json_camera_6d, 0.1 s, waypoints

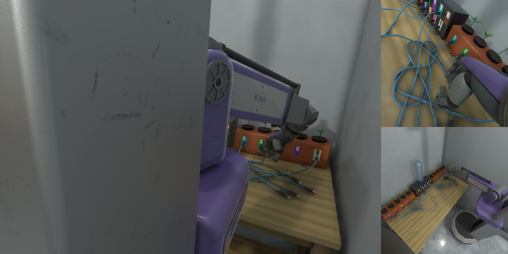R 300 127 969, -23 96 14, -13 -17 98, 8, tips 18 28 104, 18 67 106, 6 36 87, -9 32 79, -18 32 70. Base. Camera 444, 5 -95 -30
{"arm": {"position": [0.300, 0.127, 0.969], "rotation": [-0.965, -0.203, -0.168, -0.133, -0.173, 0.976], "gripper": 0.008, "thumb": [0.018, 0.028, 0.104], "index": [0.018, 0.067, 0.106], "middle": [0.006, 0.036, 0.087], "ring": [-0.009, 0.032, 0.079], "little": [-0.018, 0.032, 0.070]}, "base": [0.000, 0.000, 0.000]}

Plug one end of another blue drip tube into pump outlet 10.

{"arm": {"position": [0.301, 0.133, 0.960], "rotation": [-0.928, -0.133, -0.348, -0.328, -0.150, 0.933], "gripper": 0.009, "thumb": [0.018, 0.028, 0.104], "index": [0.018, 0.068, 0.106], "middle": [0.006, 0.036, 0.087], "ring": [-0.009, 0.031, 0.078], "little": [-0.018, 0.033, 0.071]}, "base": [0.000, -0.001, 0.000]}
